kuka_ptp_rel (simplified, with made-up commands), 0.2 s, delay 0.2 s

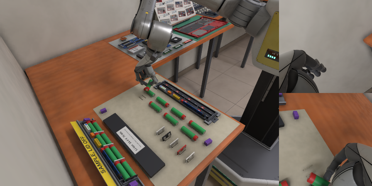R joints 105 77 -108 103 -92 78 -72, 568 -333 59, -13 24 -96, 44 -86 -27, 2, tips 18 39 122, 19 66 124, 7 49 68, -12 47 60. L joints 78 72 -36 114 79 -99 56, 624 299 306, 0 0 -100, -100 0 0, 104, tips 9 10 133, 25 -112 135, 6 -113 135, -11 -113 131. Torso joints 601. Base. Camera 930 140 530, -41 -64 -65, -79 61 -10

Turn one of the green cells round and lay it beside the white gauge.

R: PTP_REL {A1 0.27, A2 0.00, A3 -1.12, A4 0.24, A5 5.95, A6 1.85, A7 18.69}
R: GRIP(0.0)
